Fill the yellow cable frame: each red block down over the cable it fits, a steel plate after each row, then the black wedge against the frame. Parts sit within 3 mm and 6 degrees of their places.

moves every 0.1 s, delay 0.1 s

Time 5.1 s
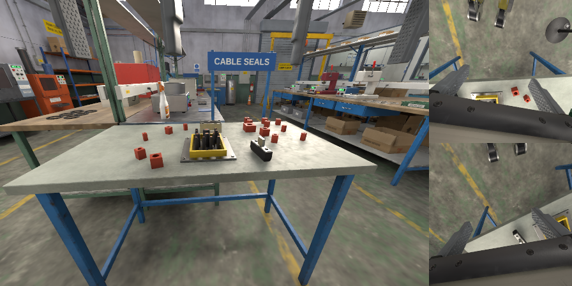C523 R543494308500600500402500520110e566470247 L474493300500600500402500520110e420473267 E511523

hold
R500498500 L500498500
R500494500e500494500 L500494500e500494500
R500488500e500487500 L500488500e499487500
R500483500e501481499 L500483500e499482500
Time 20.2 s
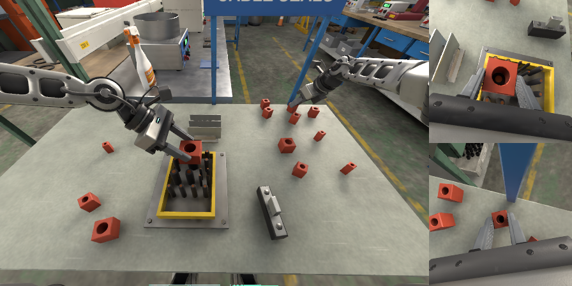C548 R587596392478588543589500545027e592529299 L483581317567575499498501400056e390511283 E500549

L500520500
L500517500
L500516500
L500510500500500500490
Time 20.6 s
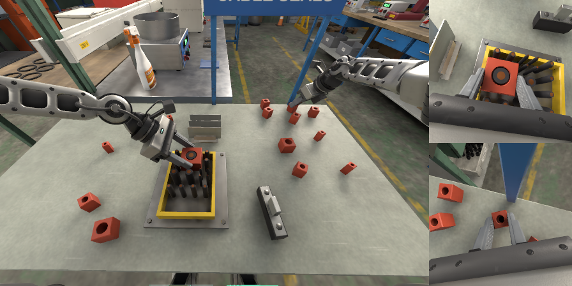C548 R587596392478588543589500545027e592529299 L483590317566575499499500400058e391515286 E500549

hold
hold
hold
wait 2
R500487500 L500500500500500500510
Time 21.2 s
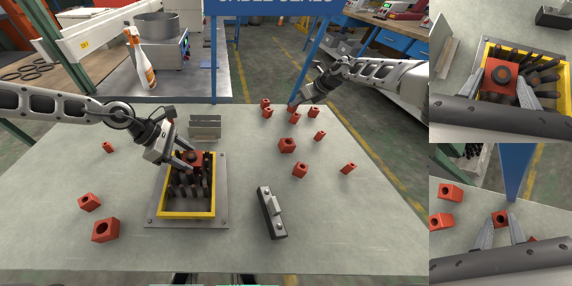C548 R587596392478588543589500545027e592529299 L483593317566575499499500400059e392516286 E500549

R499472499 L500499500500500500504
R495457496500502500500 L499497499
R488449492500503500500 L500493500
R475455484499505500500e515467483 L500482500
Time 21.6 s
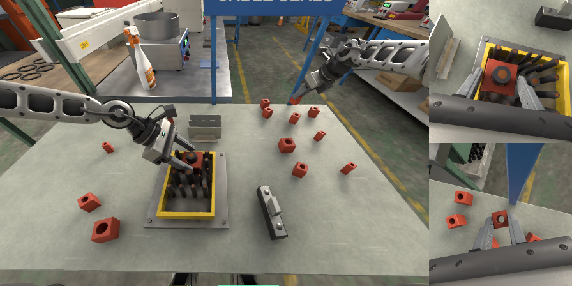C548 R585582391479588544590500544027e595522297 L483592317566575499499500400063e391516286 E500549

R462469476499505500500e517475480 L496472498500501500500
R453483471500505500500e513481483 L476473489501507504500e481496477
R449493469500505501500e507484489 L454481479501513509490e472502465
R447499468500506501500e501487494 L442490474502517513500e472509462
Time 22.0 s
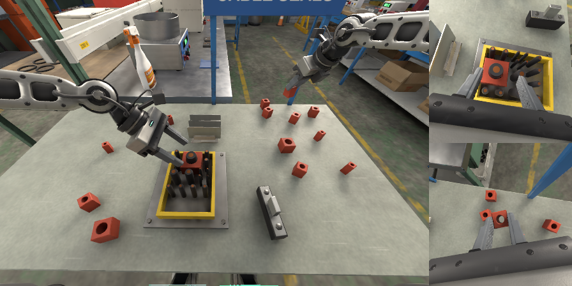C548 R568570380483588545593499537027e601510289 L475581314562578495492500400063e387513280 E500549

R448500468499506501500e497491499 L439497473502519514500
R448500468499505500500 L438500473503519514500
R448500468500505500500 L438501472504519514500e480517458
R448500467500506501500 L437502471505520514500
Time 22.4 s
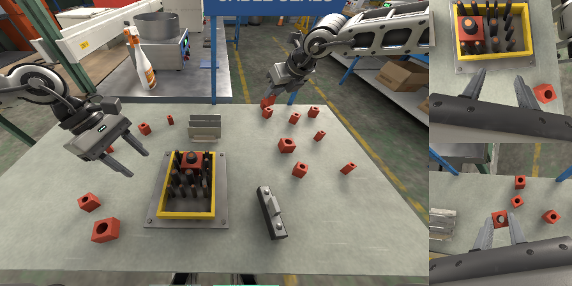C548 R545570366487588546596499529027e600504288 L449580302543589485465501406053e376517263 E500549

R449501468499506501500 L438504473506520514500
R449501469499506500500 L443512475508520514500
R449500468500506500500 L451520478508519513500
R448500468500506501500e459485511 L469522486507517510500
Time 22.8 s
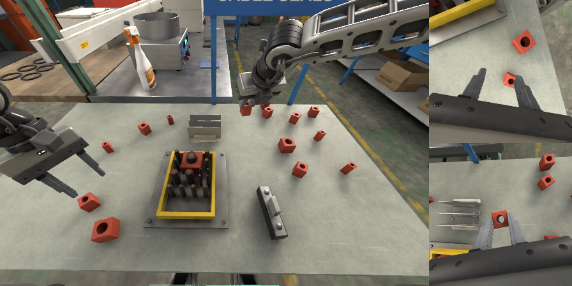C548 R520570350491588548598499519027e585496294 L421584290517598487437501422053e369530238 E500549

R449500468499506501500 L486519494506514508500
R449500469499505500500 L496512498503508505500
R449501469500505500500
R449501468500506501500
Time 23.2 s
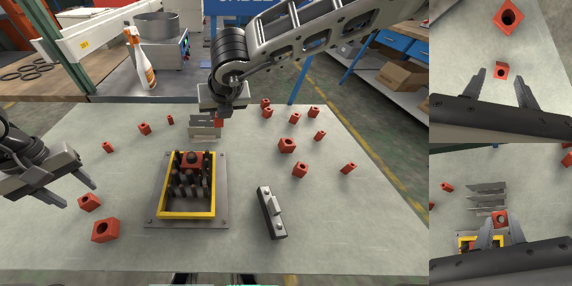C548 R500570338494588548599500512027e569492297 L418590288509599491427500431053e369532235 E500549

R449501468500506501500e446496499
R452504470500505500500e446499496
R457507473500505500500e451504496 L499500500
R471511482500505501500e465507497
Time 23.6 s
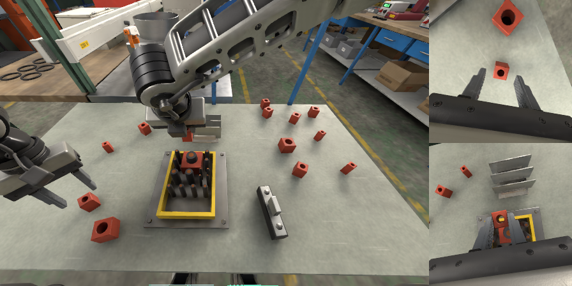C548 R478571325499587548600499504027e546490298 L418589288508599491427500431053e369531236 E500549

R484512491500503501500
R494507497
R499502499500501500500
hold
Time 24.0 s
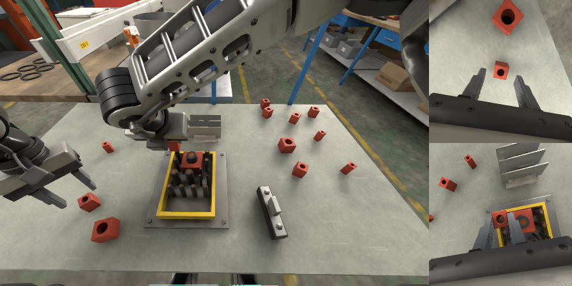C548 R472575321500587548600500499027e535493297 L417590288508599491427500431053e369532235 E500549

hold
R500504500 L500506500
R500509500499500500500 L500512499501499500500
R500512500 L500514499
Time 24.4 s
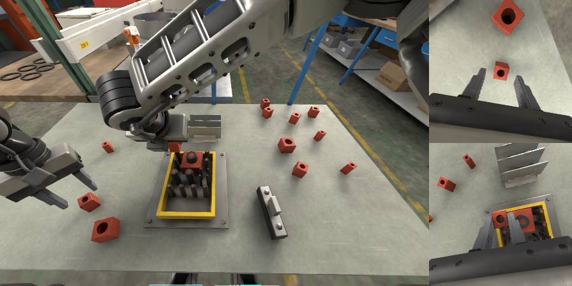C548 R472577321500588548600500499027e535493297 L417591288508599491428500431053e369532236 E500549

R500512500 L499513499
R500514500 L499508500
R500516500 L500505500500500500466
R500517500
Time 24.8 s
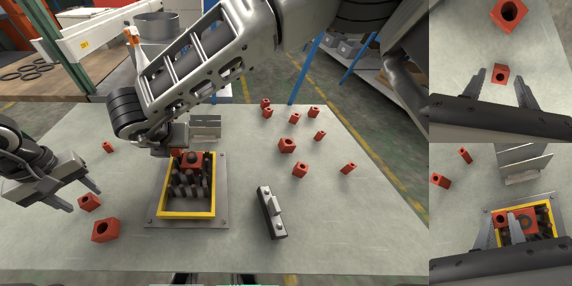C548 R472583321500588548600500499027e533496298 L417596287509599492428500431052e369532235 E500549

R500517500e497513505
R500516500e499516507
R500512500e500514506
R501506500e501508503
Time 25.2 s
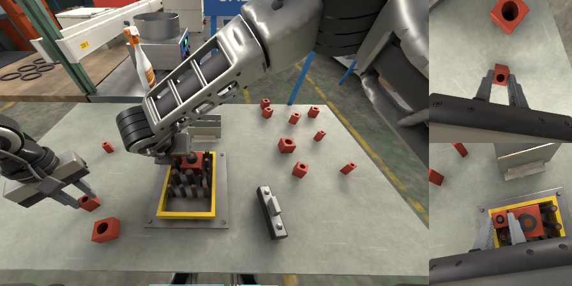C548 R472590321500588548600500499027e532502300 L417596288509599492428500431026e369532235 E500549

hold
hold
R500499500
R500499500500500500510
R500499500500500500505
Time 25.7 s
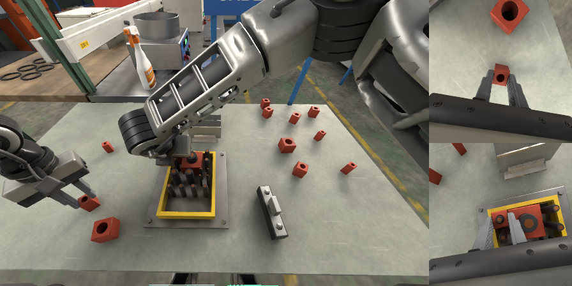C548 R472590321500588548600500499028e532504301 L417596288509599492428500431026e369532235 E500549

hold
R500500500
R500500500
R500497500
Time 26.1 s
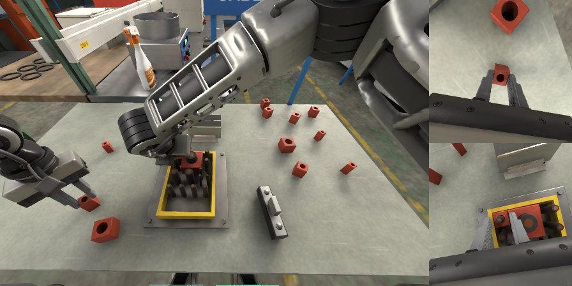C548 R472590321500588548600500499033e532504301 L417596288509599492428500431026e369532235 E500549

R500493500
R501484501
R505476504
R519476517501499500500
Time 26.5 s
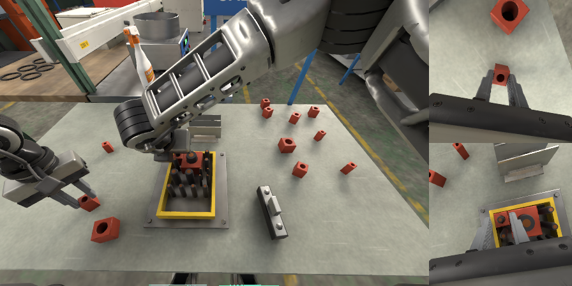C548 R472585321500588548600500499033e534502301 L417596288509599492428500431026e369532235 E500549

R534482531501499500520
R542490538501499500500
R543496540502498500500
R544499540502498499500e540500501
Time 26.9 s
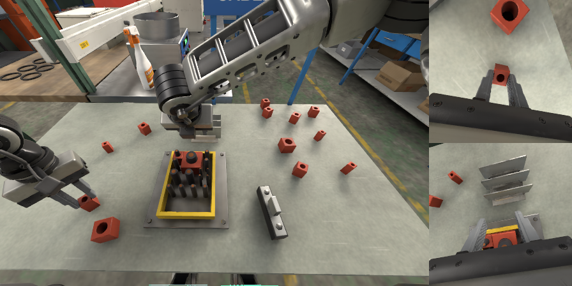C548 R487578334499587549600500501053e549497302 L417596288508599492428500431026e369532235 E500549

R544500540502498499500e538501499
R544500540502498500500e537504498
R544500539502498500500e535506497
R544500539502498500500e532507496
